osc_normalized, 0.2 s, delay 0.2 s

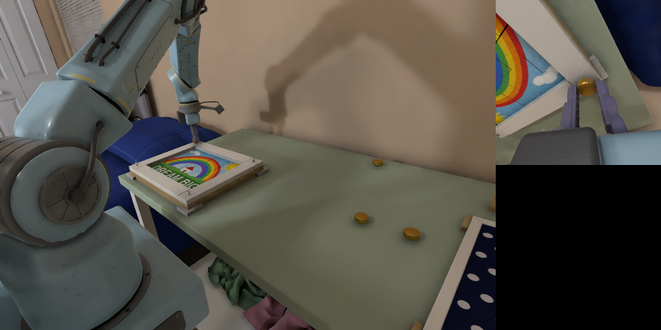R 504 372 55, 0 0 -100, 42 91 0, 23. Base. Camera 46 -381 341, 60 67 -42, 71 -70 -10

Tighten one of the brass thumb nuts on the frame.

[-0.014, 0.025, 0.000, 0.001, 0.000, -0.654, 1.00, 0.000, 0.000, 0.000]
